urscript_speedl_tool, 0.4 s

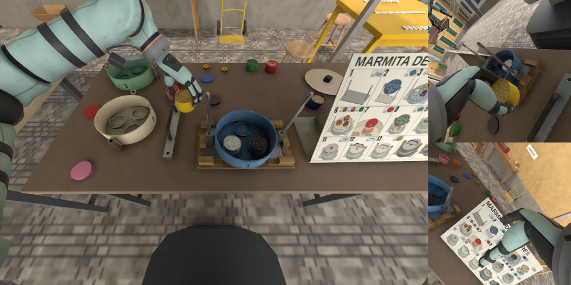R 410 99 180, 0 100 -1, -17 1 99, 81, tips 13 -10 103, 18 89 104, 3 90 105. L -83 288 310, -1 100 -2, -94 0 33, 48, tips 11 -9 104, 18 -70 106, 3 -69 105. Base. Head 0 43. Camera 436, 0 86 51, 100 0 0

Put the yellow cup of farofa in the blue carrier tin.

speedl(in_tool([-0.001, -0.001, 0.000, 0.00, 0.00, 0.00]), a=5) # right
rq_move(0) # right
set_thumb([0.000, 0.000, 0.000]) # right
set_index([0.000, 0.000, 0.000]) # right
set_middle([0.000, 0.000, 0.000]) # right
speedl(in_tool([-0.077, -0.218, 0.000, 0.01, -0.01, 0.21]), a=5) # left
rq_move(150) # left
set_thumb([0.004, 0.000, 0.001]) # left
set_index([0.000, 0.000, 0.000]) # left
set_middle([0.000, 0.000, 0.000]) # left
set_base([0.000, 0.000, 0.000])
set_head([0.00, 0.00])
